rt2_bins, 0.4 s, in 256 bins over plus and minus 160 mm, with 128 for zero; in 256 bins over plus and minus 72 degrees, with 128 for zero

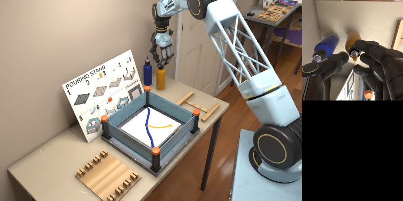R 641 -572 187, 0 0 -100, -93 36 0, 22, tips 0 -20 175, 30 11 176, 0 26 178, -30 13 176. Base. Camera 251 622 897, 27 -73 -62, -94 -35 0

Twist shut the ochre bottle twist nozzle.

0 128 128 128 128 128 128 219 128 128 128 128 129 129 128 125 128 128 130 129 128 128 128
